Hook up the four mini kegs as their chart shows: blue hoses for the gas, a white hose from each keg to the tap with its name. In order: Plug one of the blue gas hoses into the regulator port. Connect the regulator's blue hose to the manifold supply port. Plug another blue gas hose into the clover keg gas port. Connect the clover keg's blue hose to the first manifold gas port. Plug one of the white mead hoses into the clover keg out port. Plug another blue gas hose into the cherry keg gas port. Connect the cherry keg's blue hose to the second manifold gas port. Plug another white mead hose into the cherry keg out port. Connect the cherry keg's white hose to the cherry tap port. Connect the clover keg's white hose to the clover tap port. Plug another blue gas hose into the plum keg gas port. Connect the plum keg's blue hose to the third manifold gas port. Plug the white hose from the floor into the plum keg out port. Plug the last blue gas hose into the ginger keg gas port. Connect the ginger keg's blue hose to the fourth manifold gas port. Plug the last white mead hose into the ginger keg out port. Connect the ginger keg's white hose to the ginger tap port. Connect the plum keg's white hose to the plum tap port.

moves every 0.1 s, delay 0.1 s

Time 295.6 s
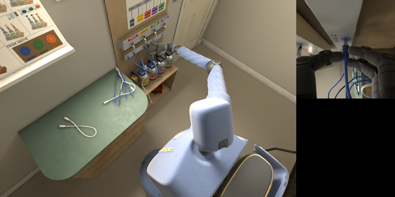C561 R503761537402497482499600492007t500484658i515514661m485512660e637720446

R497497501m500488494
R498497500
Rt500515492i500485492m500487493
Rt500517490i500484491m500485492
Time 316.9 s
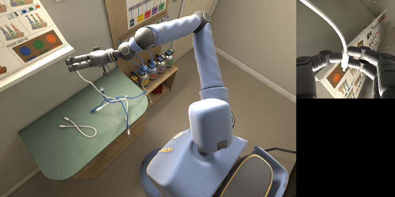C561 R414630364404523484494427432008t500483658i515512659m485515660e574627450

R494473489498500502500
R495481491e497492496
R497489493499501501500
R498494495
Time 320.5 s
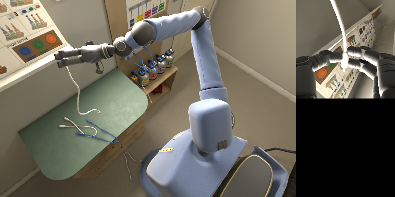C561 R412619359403521484495425434008t500483658i515512660m485515660e571622447

hold
hold
hold
hold
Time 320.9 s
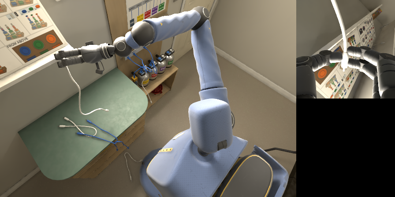C561 R412619359403521484495425434008t500483658i515512660m485515660e571622447

hold
hold
hold
hold
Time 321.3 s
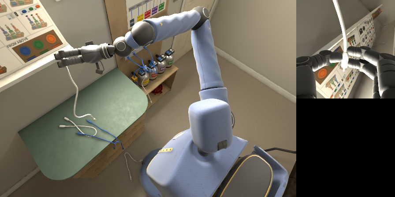C561 R412619359403521484495425434008t500483658i515512660m485515660e571622447

hold
hold
hold
hold
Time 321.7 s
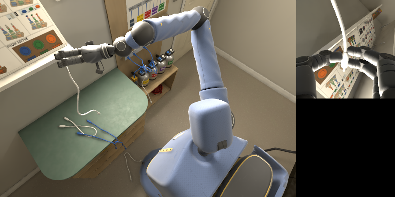C561 R412619359403521484495425434008t500483658i515512660m485515660e571622447

hold
hold
hold
hold
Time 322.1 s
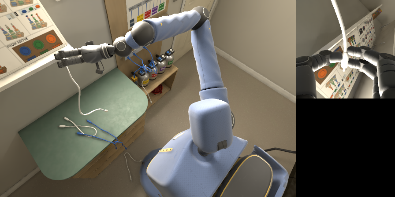C561 R412619359403521484495425434008t500483658i515512660m485515660e571622447

hold
hold
hold
hold
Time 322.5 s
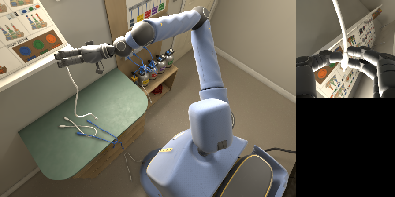C561 R412619359403521484495425434008t500483658i515512660m485515660e571622447

hold
hold
hold
hold
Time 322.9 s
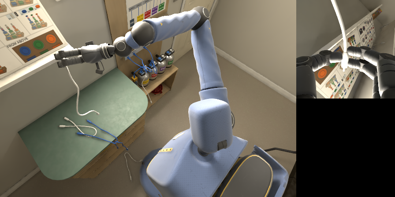C561 R412619359403521484495425434008t500483658i515512660m485515660e571622447

hold
hold
hold
hold
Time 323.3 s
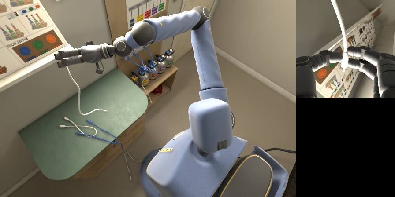C561 R412619359403521484495425434008t500483658i515512660m485515660e571622447

hold
hold
hold
hold
